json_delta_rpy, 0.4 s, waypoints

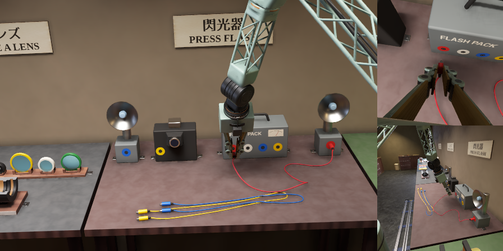R 516 -615 73, 0 -41 -91, -100 -2 0, 14. Camera 642 1063 962, 2 -91 -42, -100 -1 -4

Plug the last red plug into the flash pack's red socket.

{"arm": {"position": {"x": -0.8, "y": -13.3, "z": -3.0}, "rotation": {"roll": -0.6, "pitch": -0.3, "yaw": -0.6}, "grip": 0.05}}
